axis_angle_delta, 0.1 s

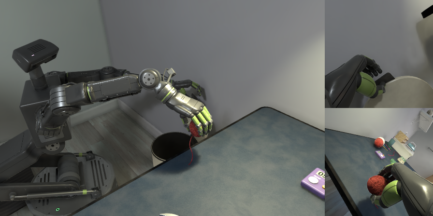R 540 -628 895, 18 -16 -97, 68 -69 24, 45, tips 15 19 125, 21 81 125, 4 77 126, -12 72 122, -28 75 110. L 770 -97 682, 54 -31 -79, -78 18 -60, 26, tips 17 -30 122, 21 -71 125, 4 -71 125, -12 -71 121, -27 -73 109. Camera 245 -1276 1422, 23 82 -53, 95 -32 -8

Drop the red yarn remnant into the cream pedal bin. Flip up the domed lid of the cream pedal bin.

right position: 0.1 0.0 -0.1; rotation: -0.01 1.00 -0.07 0.1; gripper: 3.0; thumb: -0.1 0.5 -0.1; index: 0.0 -0.1 0.0; middle: 0.0 -0.6 -0.2; ring: 0.0 0.0 0.0; little: 0.0 0.0 0.0
left position: 0.1 0.2 -1.8; rotation: 0.75 0.58 0.31 1.0; gripper: 5.5; thumb: -0.7 2.9 0.1; index: 0.0 0.0 0.0; middle: 0.0 0.0 0.0; ring: 0.0 -0.1 0.0; little: 0.0 -0.1 0.0
